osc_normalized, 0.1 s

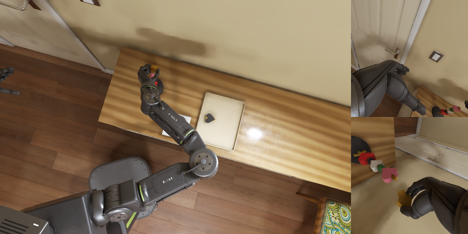R 533 -441 316, 60 -67 -43, 62 74 -28, 26, tips 14 21 104, 21 60 105, 5 60 105, -9 36 47, -18 35 43. L 564 38 490, 2 -85 -53, -97 -15 20, 81, tips 13 10 103, 18 -89 104, 3 -89 105, -11 -90 102, -24 -88 86. Base. Camera 192 -432 1357, 12 -4 -99, -27 -96 1

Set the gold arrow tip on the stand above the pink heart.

[0.000, 0.035, -0.014, -0.079, 0.020, 0.075, 0.71, 0.000, 0.000, 0.000, 0.000, 0.000, 0.000, 0.000, 0.000, 0.000, 0.000, 0.000, 0.000, 0.000, 0.000, 0.000, 0.000, 0.000, 0.000, 0.000, 0.000, 0.000, -1.00, 0.000, 0.000, 0.000, 0.000, 0.000, 0.000, 0.000, 0.000, 0.000, 0.000, 0.000, 0.000, 0.000, 0.000, 0.000, 0.000, 0.000, 0.000]
